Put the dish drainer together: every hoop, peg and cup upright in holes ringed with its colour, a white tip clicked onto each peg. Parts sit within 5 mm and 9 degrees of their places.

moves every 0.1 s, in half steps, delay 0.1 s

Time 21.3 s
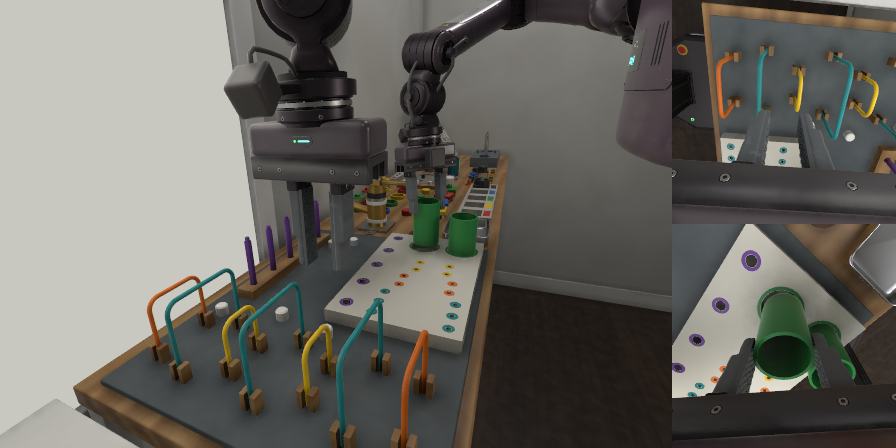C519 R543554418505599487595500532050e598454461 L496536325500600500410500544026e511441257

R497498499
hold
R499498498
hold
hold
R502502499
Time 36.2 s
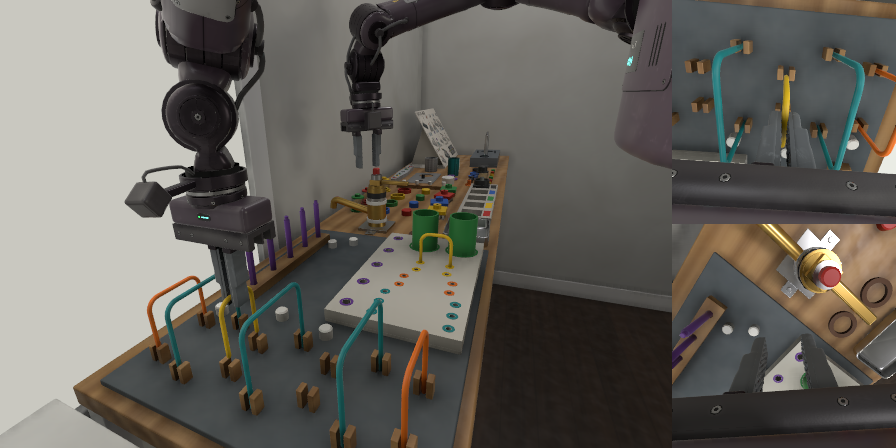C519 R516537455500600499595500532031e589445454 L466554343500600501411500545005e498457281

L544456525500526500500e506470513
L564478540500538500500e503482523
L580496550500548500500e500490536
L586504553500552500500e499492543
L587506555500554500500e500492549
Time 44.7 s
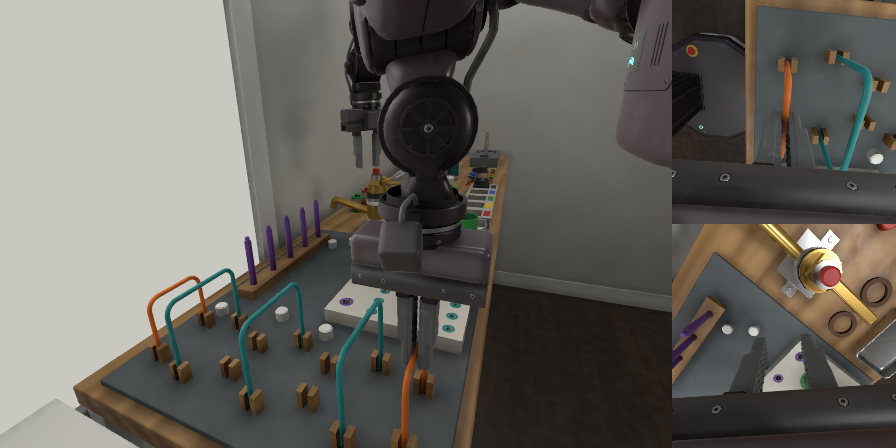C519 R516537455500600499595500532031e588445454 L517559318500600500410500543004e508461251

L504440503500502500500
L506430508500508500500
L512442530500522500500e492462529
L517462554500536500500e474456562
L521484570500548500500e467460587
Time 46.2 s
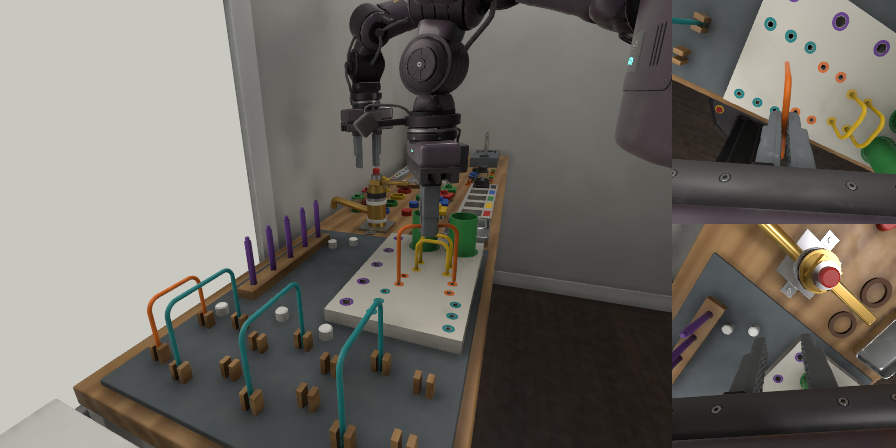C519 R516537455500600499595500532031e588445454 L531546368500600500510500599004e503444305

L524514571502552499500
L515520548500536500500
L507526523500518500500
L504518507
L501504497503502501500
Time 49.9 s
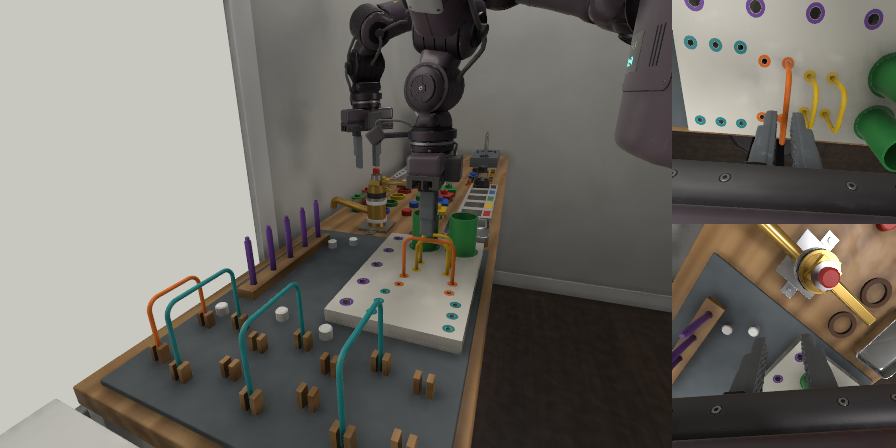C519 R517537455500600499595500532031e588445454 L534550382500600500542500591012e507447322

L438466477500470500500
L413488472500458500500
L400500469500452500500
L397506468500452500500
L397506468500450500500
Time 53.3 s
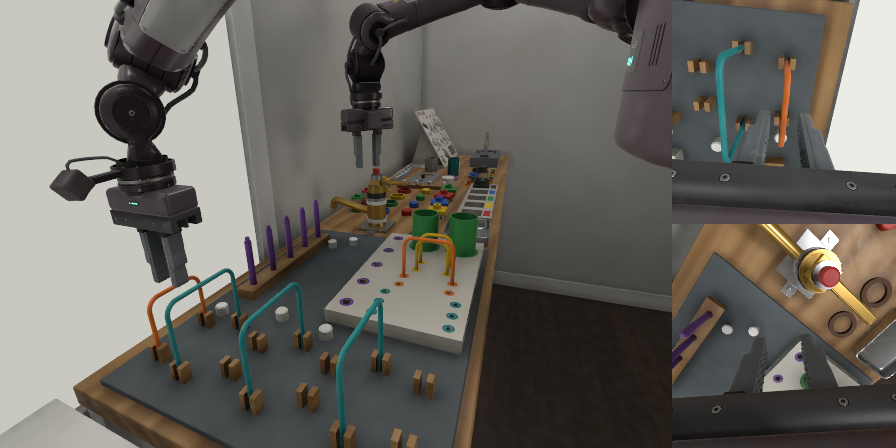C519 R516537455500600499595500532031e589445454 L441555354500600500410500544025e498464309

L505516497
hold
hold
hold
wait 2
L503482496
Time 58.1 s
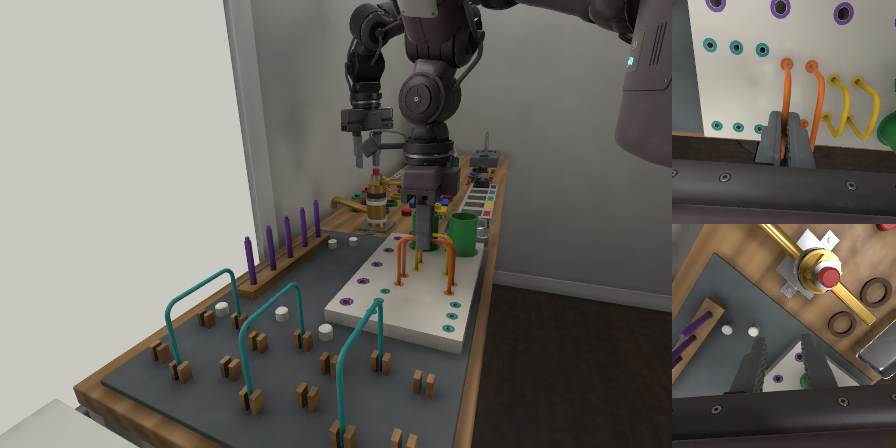C519 R516537455500600499595500532031e588445454 L532555375500600500544500590004e505447317

L501510497
hold
hold
L501500497500500500510
L501500497500500500508
hold
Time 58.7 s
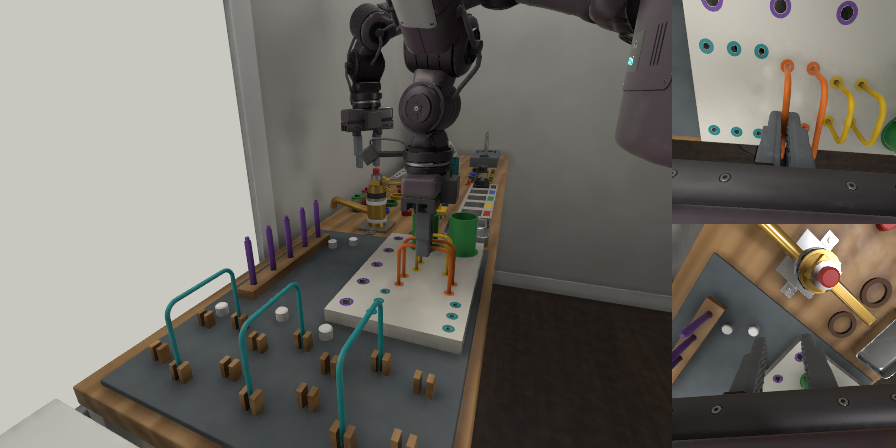C519 R517537455500600499595500532031e588445454 L532558375500600500544500590004e505449318

hold
hold
hold
L504488498
L504470498
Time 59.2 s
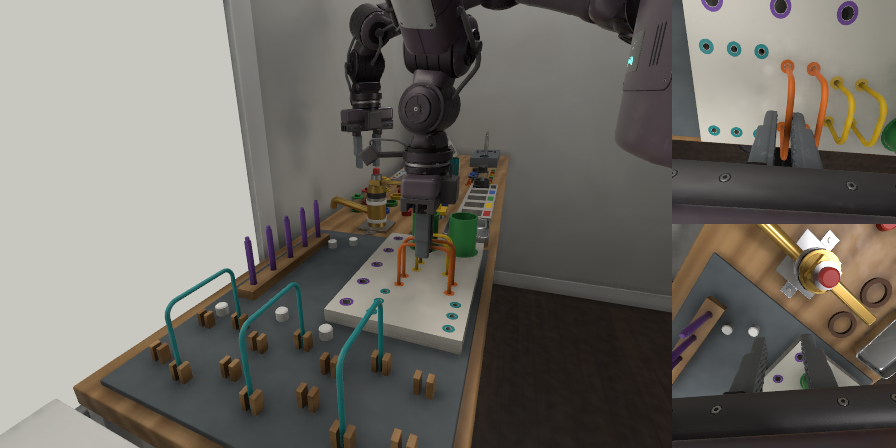C519 R516537455500600499595500532031e588445454 L532558375500600500544500590012e505449318

L499452494500498500513
L494434487500492500500
L487438473500478500500
L477462453500462500500
L471484441500452500500
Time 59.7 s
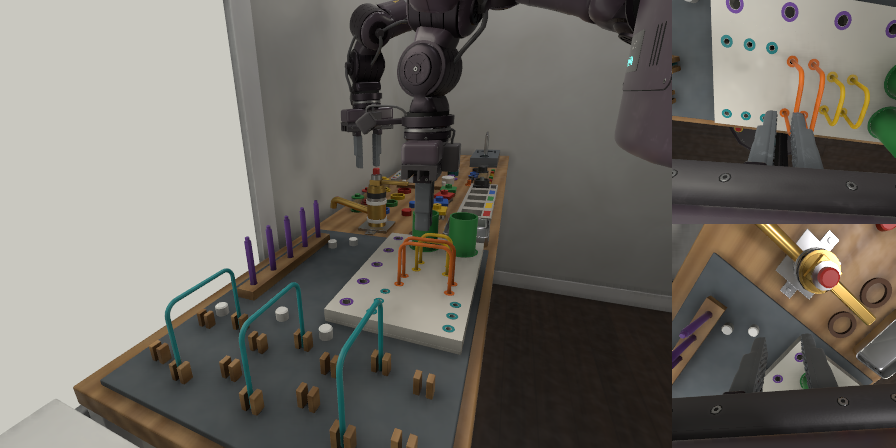C519 R517537455500600499595500532031e588445454 L530545373499600500536500593019e505442311

L466496436500448500500
L467500432500446500500e490506429
L467502432500444500500e493506427
L467500434500444500500
L467502434500444500500
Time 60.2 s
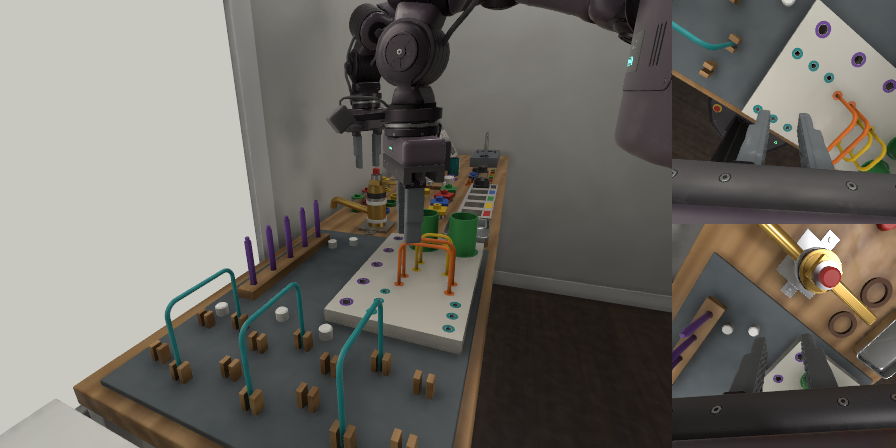C519 R516537455500600499595500532031e588445454 L521543356500600501486499599025e502443291

L466502434500446500500
L466500434500446500500
L467500432498444501500
L467500434498444501500e517516434
L468504435500446500500e521514434
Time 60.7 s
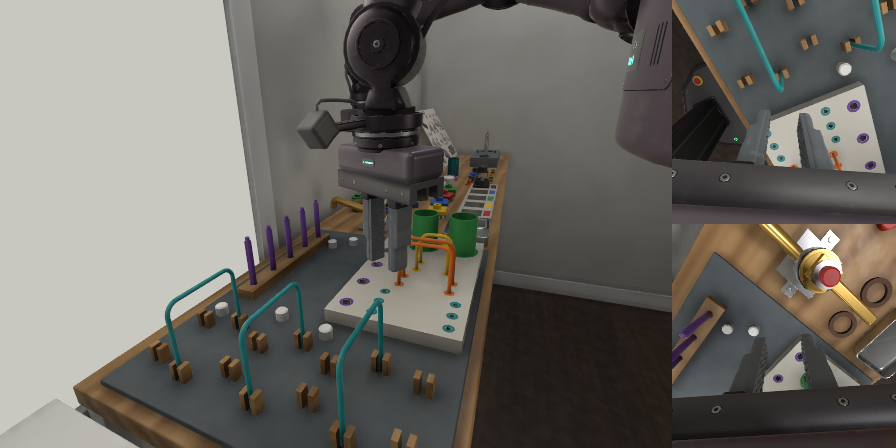C519 R516537455500600499595500532031e588445454 L511544337500600500437499578025e503448269

L469506437500448500500
L474514448500458500500
L484524468500474500500
L493522486498488501500
L498510496498496501500
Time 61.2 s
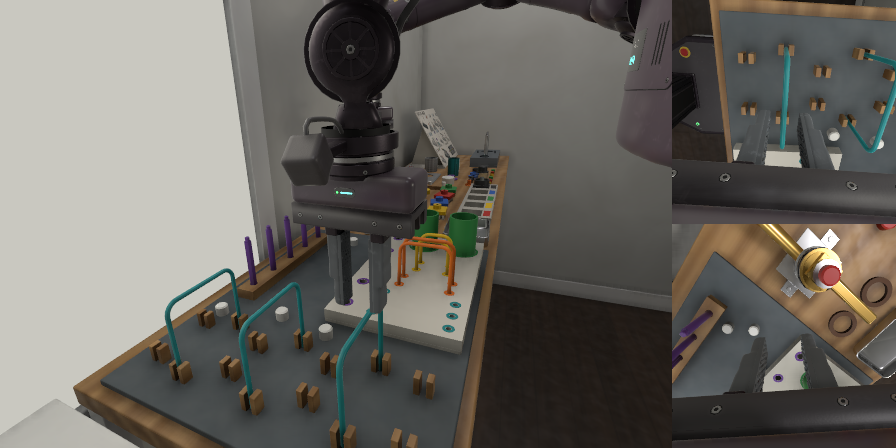C519 R516537454500600499595500532031e588445454 L504547323500600501411500545025e509454253

hold
hold
hold
hold
hold
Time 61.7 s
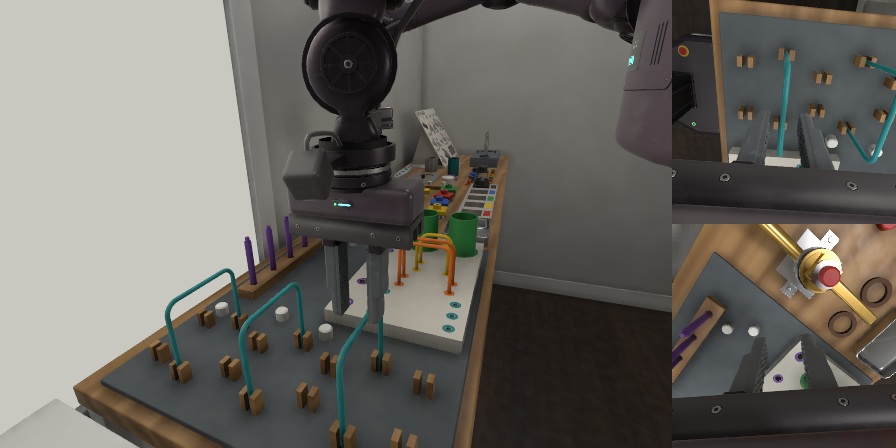C519 R516537455500600499595500532031e588445454 L503549322500600500410500544025e508454253

L503498501
hold
hold
hold
L502512499
L503526501500500500474
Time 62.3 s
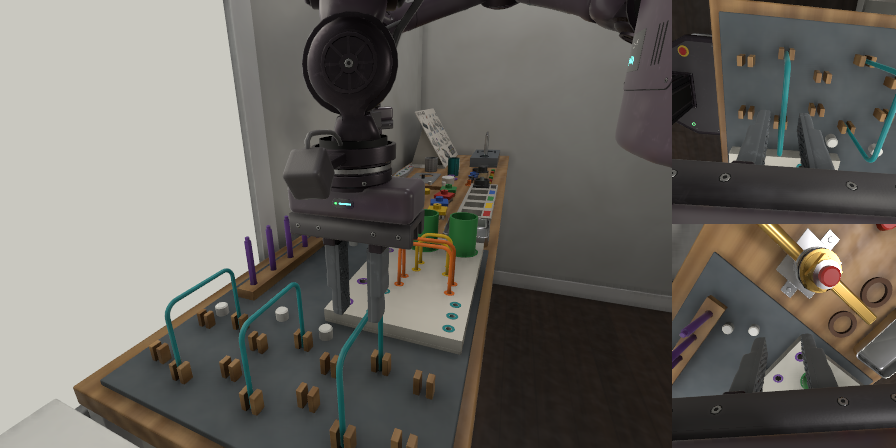C519 R516537455500600499595500532031e588445454 L503549323500600500410500544025e508454254

L504530500
L504528498
L504516498
L502504499
hold
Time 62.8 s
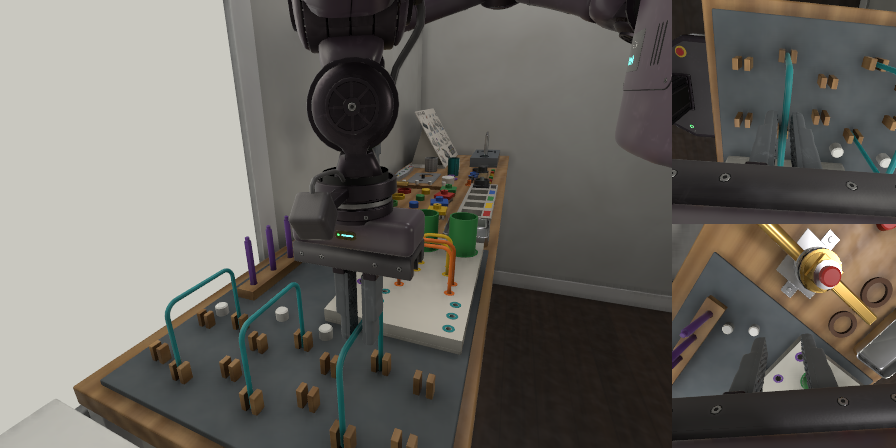C519 R516537455500600499595500532031e588445454 L503556323500600500410500544006e507457255

hold
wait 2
L502482499
L502462499
L505442502500502500500e510474493
L508430507500506500500e510468497
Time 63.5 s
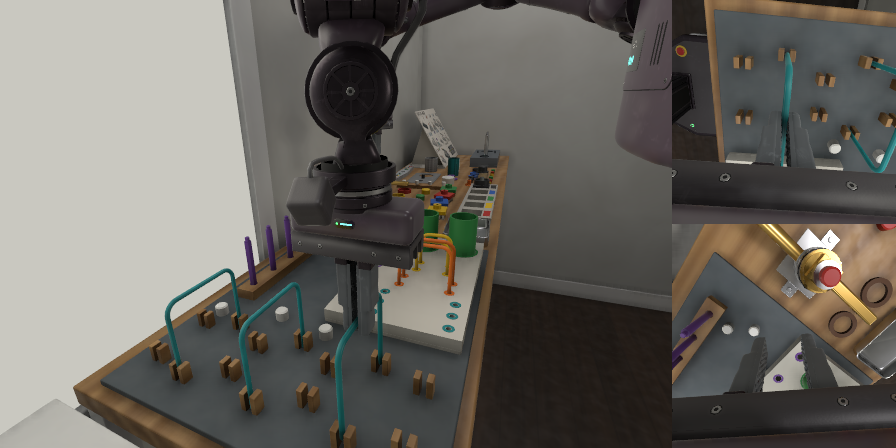C519 R516537455500600499595500532031e588445454 L503552323500600500410500544004e508456254

L513440522500522500500e501468520
L522462540499540498500
L527484551500550500500
L530498557500554500500
L533504557500556500500
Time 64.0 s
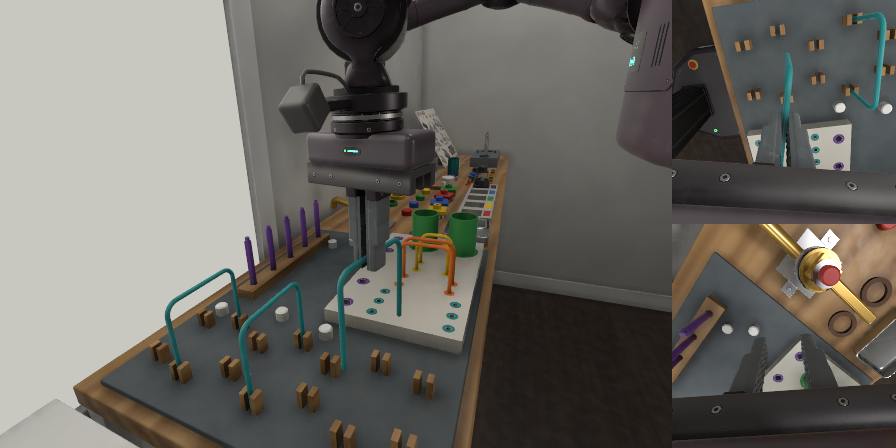C519 R516537455500600499595500532031e588445454 L507539331500600500425500566004e507448260

L533506557500558500500e482482571
L534506555500558500500e486484571
L533504557502556499500e491488571
L533504557502556499500e494488570
L532506556500556500500
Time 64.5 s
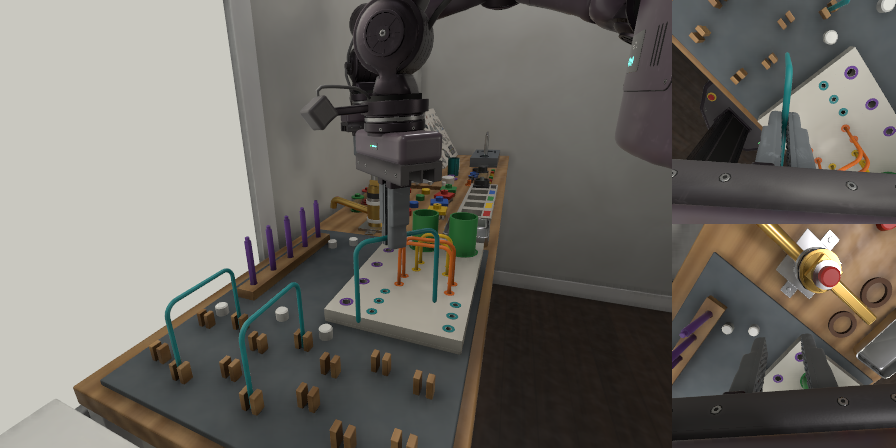C519 R516537455500600499595500532031e588445454 L516541347500600500471500596004e503443280

L532506556500556500500
L530506557502556499500
L530508557503556501500
L529512550503552501500
L522520536500538500500
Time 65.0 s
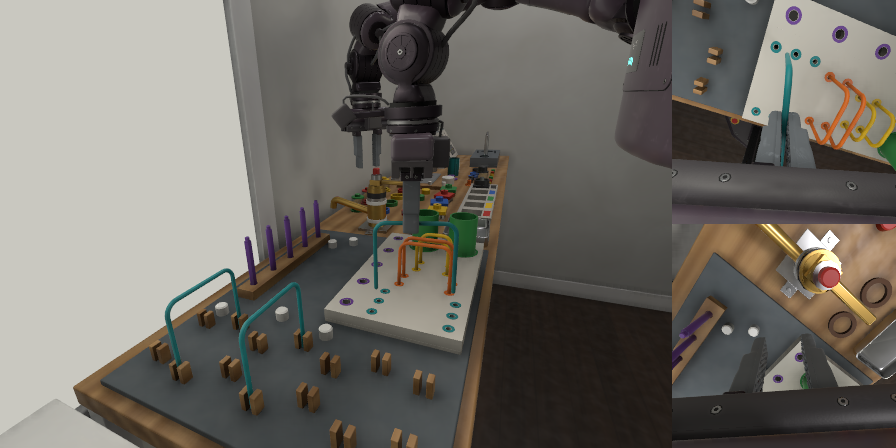C519 R516537455500600499595500532031e588445454 L524543363500600500525500597004e503442300

L511526519500522500500
L504518505
hold
hold
hold
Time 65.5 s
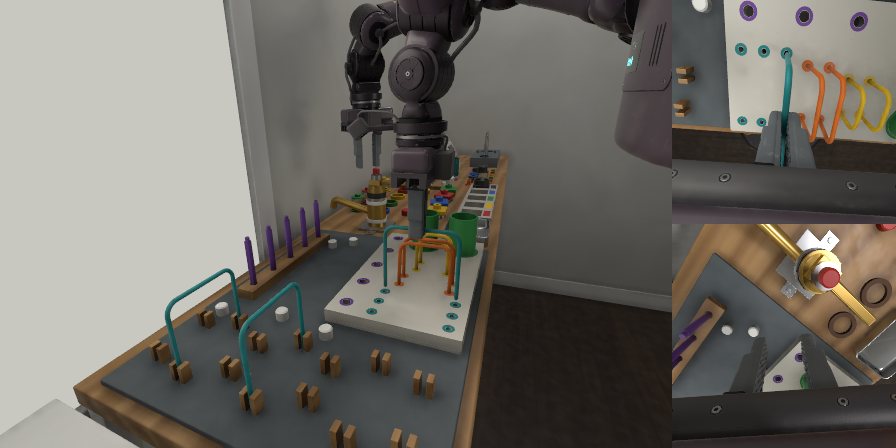C519 R516537455500600499595500532031e588445454 L527548369500600500544500590004e504444308

hold
L502498499
L502502499
L501506497
L501508497
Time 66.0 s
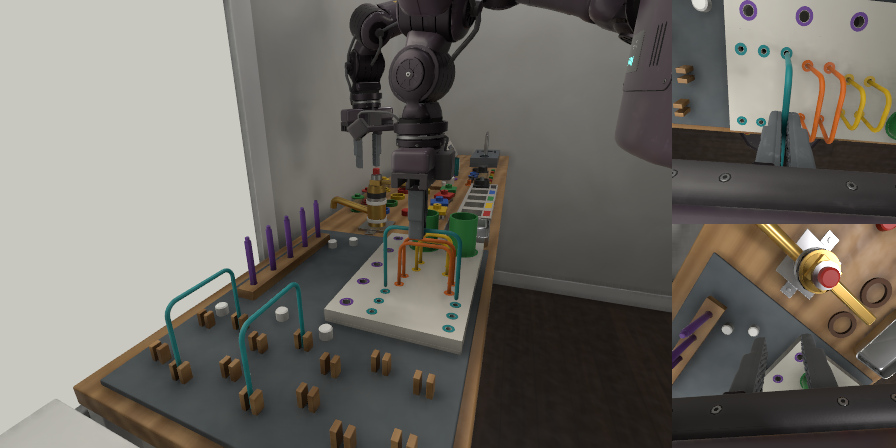C519 R517537455500600499595500532031e588445454 L527548369500600500544500590004e504444308

L501508497e500500504
L501512497
L501514497
L501516497
L501516497
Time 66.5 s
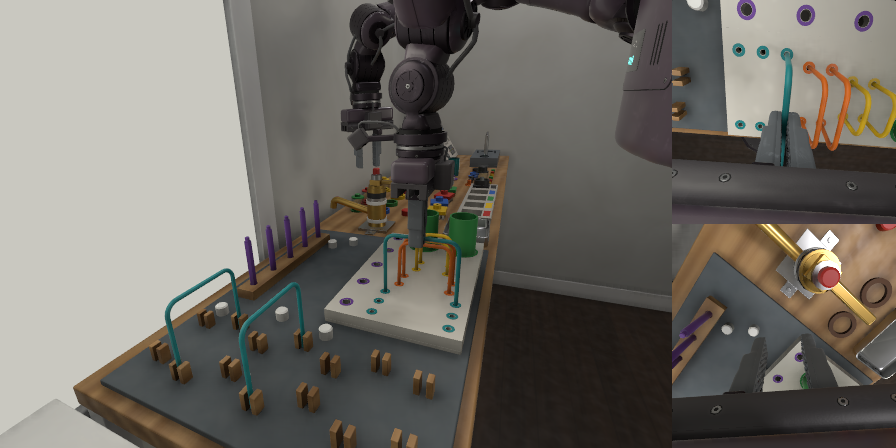C519 R517537455500600499595500532031e588445454 L527552369500600500544500590004e503445309

L501512497
L501506497
hold
hold
L501500497502500499510
L501500497500500500508
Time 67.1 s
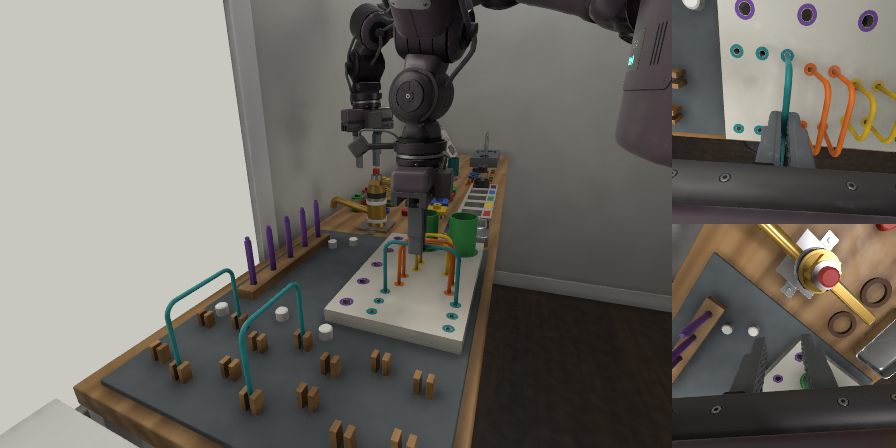C519 R517537455500600499595500532031e588445454 L527554369500600500544500590004e503447310

L501500497500500500500
hold
hold
hold
L501488497
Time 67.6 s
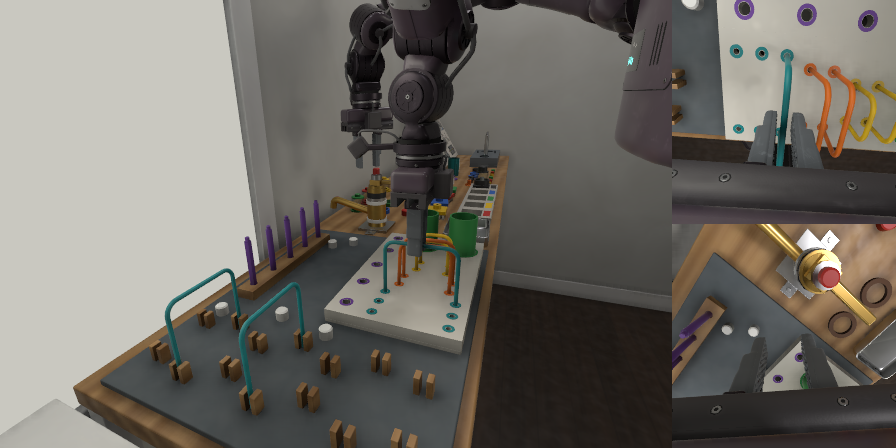C519 R516537455500600499595500532031e588445454 L527554369500600500544500590013e503447310

L501470497
L498452496500498500513
L493436490500492500500
L480442481500480500500
L461466470500464500500e499486453
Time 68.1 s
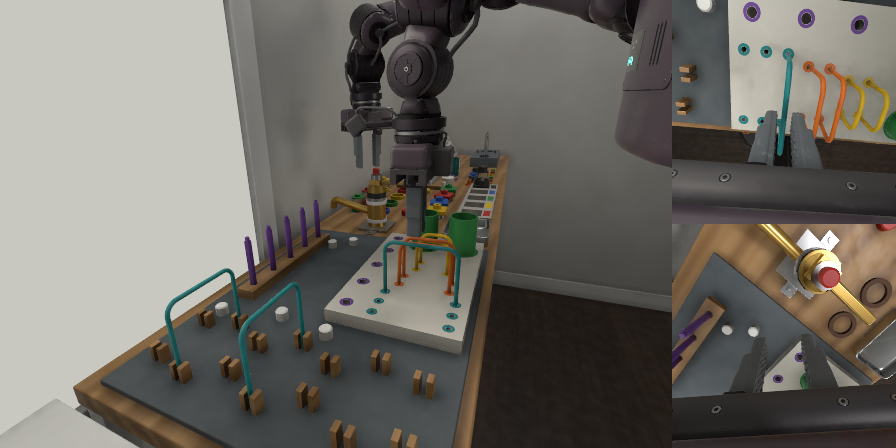C519 R517537455500600499595500532031e588445454 L526544368500600500541500591012e504442305

L448488461500452500500
L440498456500446500500
L440504456500444500500
L440506456500444500500
L440506456500444500500
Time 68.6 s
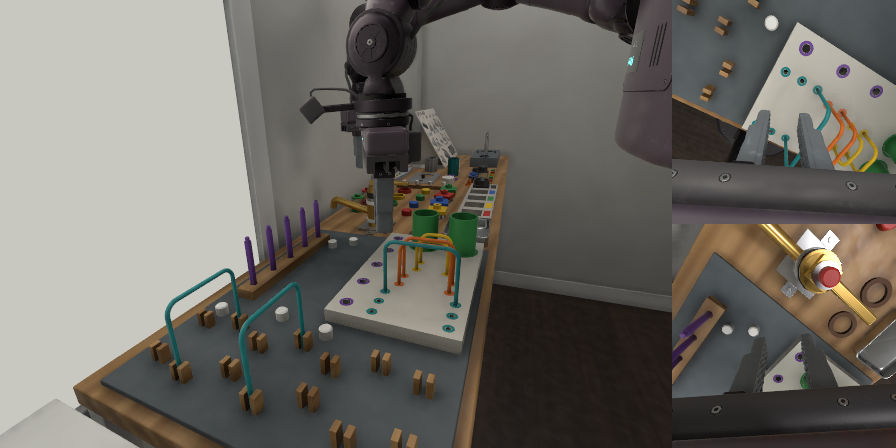C519 R516537455500600499595500532031e588445454 L512541359500600500497500600025e502442290

L443506457500444500500e498514459
L443506457500446500500e500510464
L441506458498446501500
L440506456498444501500
L440506456500444500500
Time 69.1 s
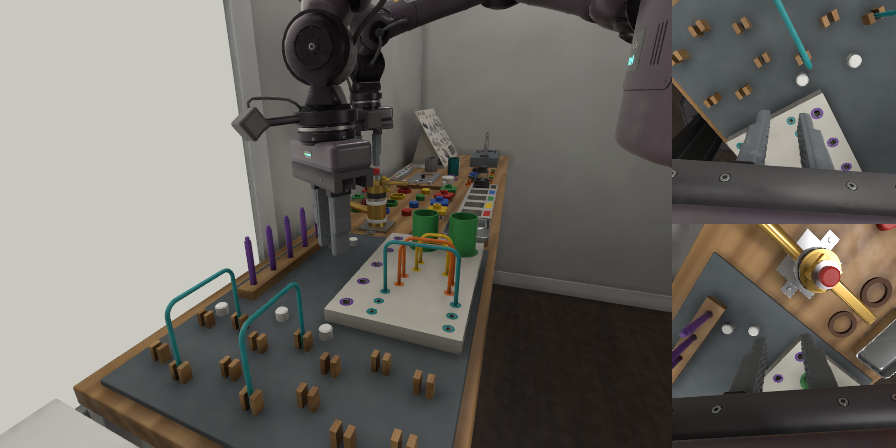C519 R516537455500600499595500532031e588445454 L495542347500600500447500585025e502446278

L443508457500446500500
L444510458500446500500
L456516468501458502500
L474524479499474503500
L488522490498488501500
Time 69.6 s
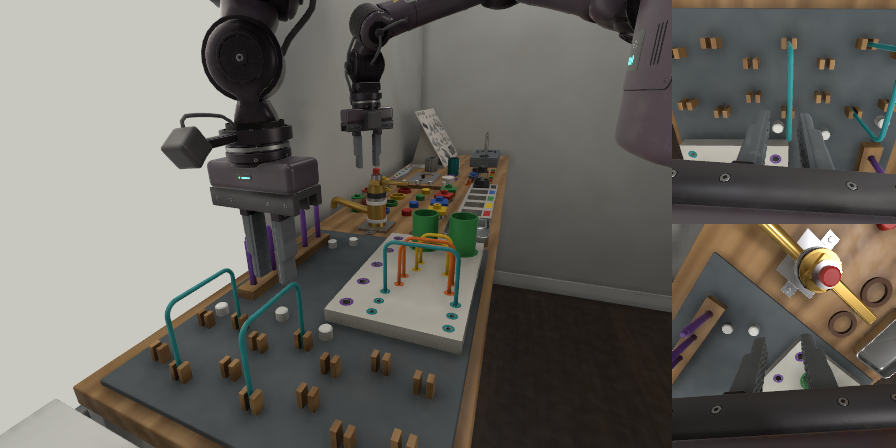C519 R516537454500600499595500532031e588445454 L480546336501600501413500549025e502451269

hold
hold
hold
hold
L502500499
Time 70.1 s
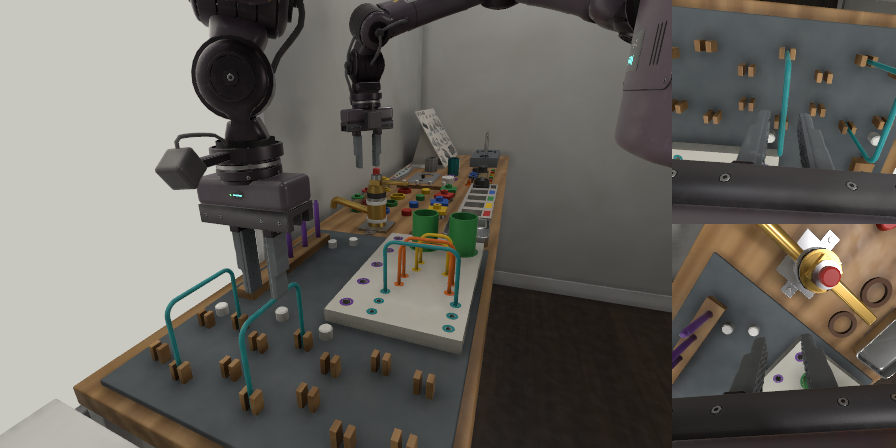C519 R516537455500600499595500532031e588445454 L478549335500600500410500544025e502453270

hold
L502510499
L502522499501500502474e496504511
L504528498
L504526500
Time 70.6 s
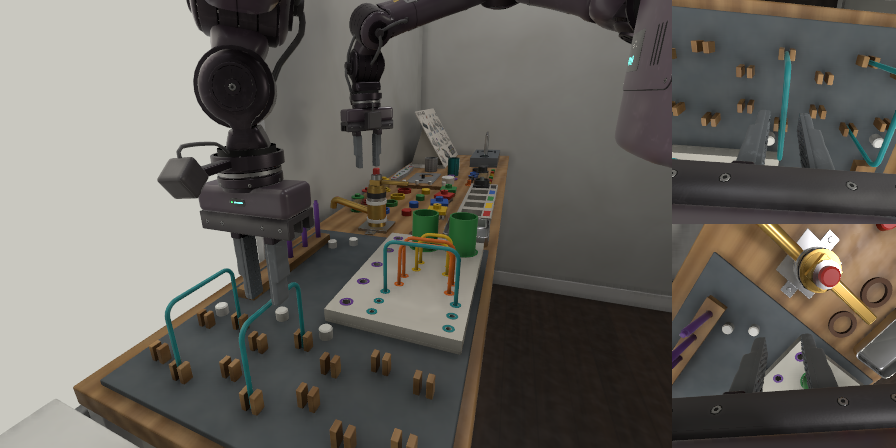C519 R516537455500600499595500532031e588445454 L478552335500600500410500544025e501454270

L503518501
L502506499
hold
hold
hold
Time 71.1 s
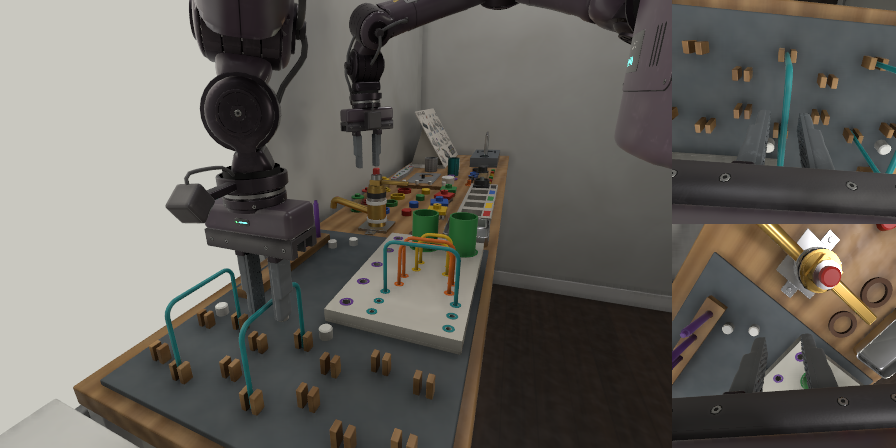C519 R516537455500600499595500532031e588445454 L478556335500600500410500544025e501455271

hold
hold
L502482499
L502462499
L504440500500502500500
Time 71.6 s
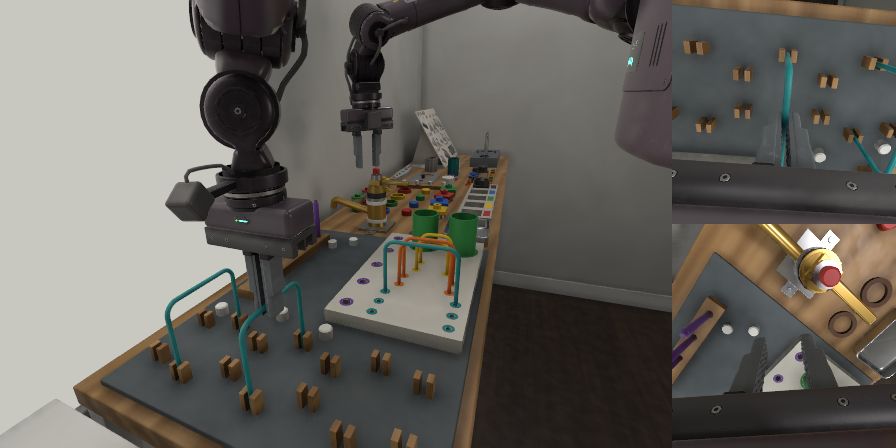C519 R516537455500600499595500532031e588445454 L478554335500600500410500544004e501455270

L510430502500508500500
L524440513500522500500
L542462522499538498500e503474516
L553484530500550500500e501478524
L557500534500556500500
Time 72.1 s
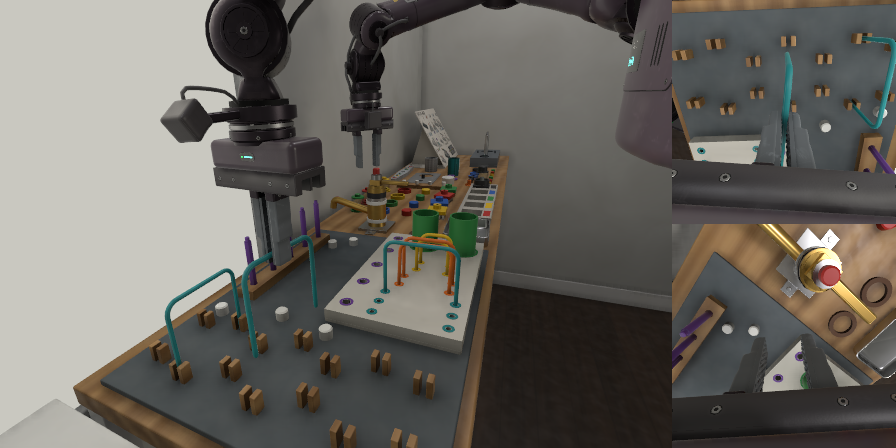C519 R516537454500600499595500532031e588445454 L483540338500600500419500558004e503448270

L561504533500558500500
L561504533500556500500
L560506531500556500500
L560506531500556500500
L559506534502556499500e498488541
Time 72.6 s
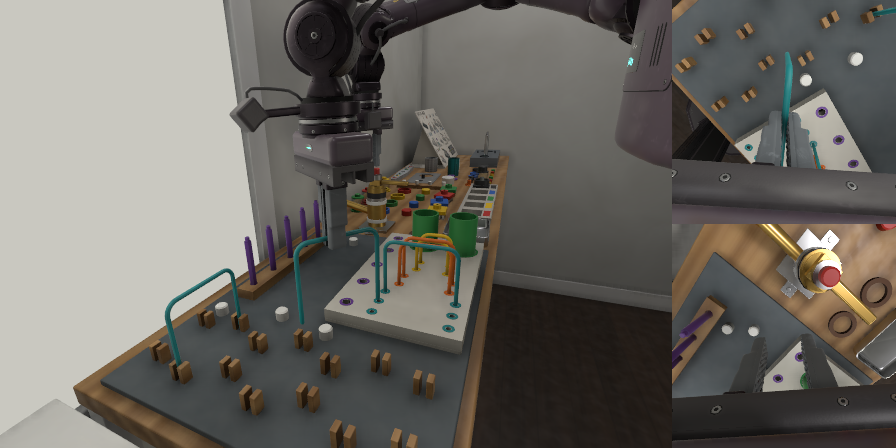C519 R516537455500600499595500532031e588445454 L499541347499600500461500592004e502445278

L559504534502556499500
L560504531500558500500
L560506531500558500500
L558508532500556500500
L555512531500552500500
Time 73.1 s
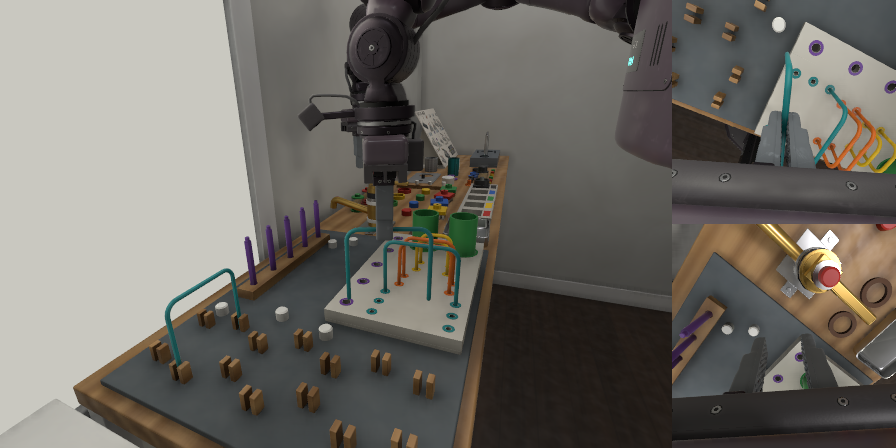C519 R516537455500600499595500532031e588445454 L515542357500600500516500599004e502442290

L539522521500536500500e502502546
L522528509500520500500e499508530
L508518503502508499500e497508513
L502504499
hold
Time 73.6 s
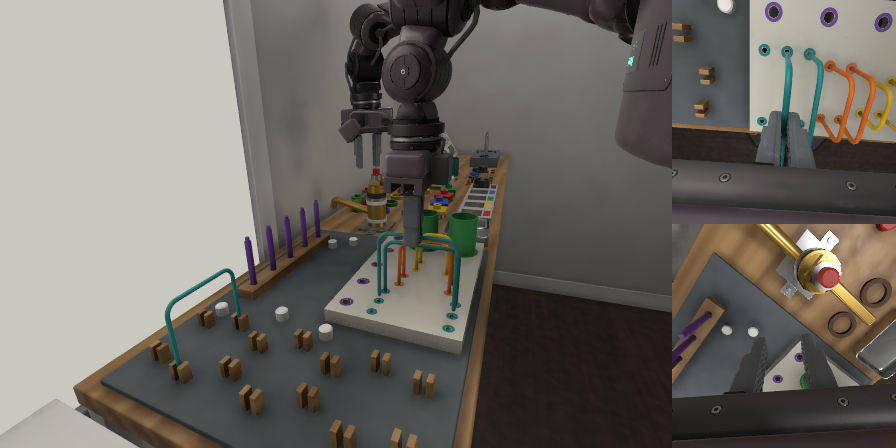C519 R517537455500600499595500532031e588445454 L524548362500600500544500590004e502443300

hold
hold
hold
L501502497
L501508497
L501510497
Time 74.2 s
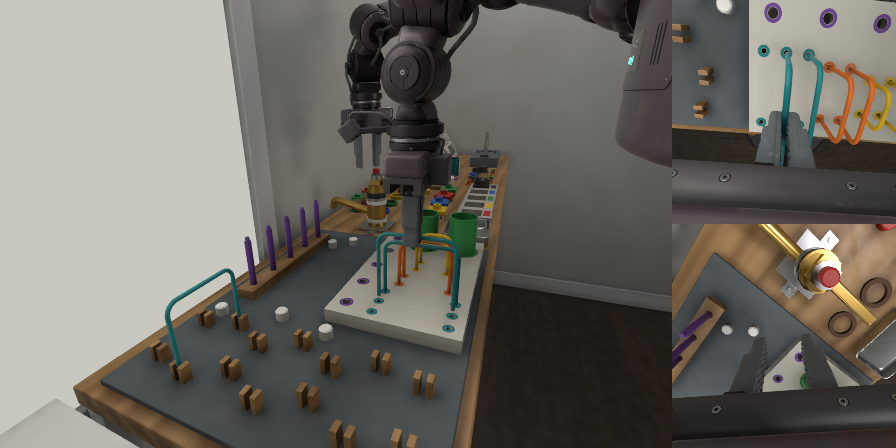C519 R517537455500600499595500532031e588445454 L524548362500600500544500590004e502443300

L501510497
L501512497
L501514497
L501516497
L504516498
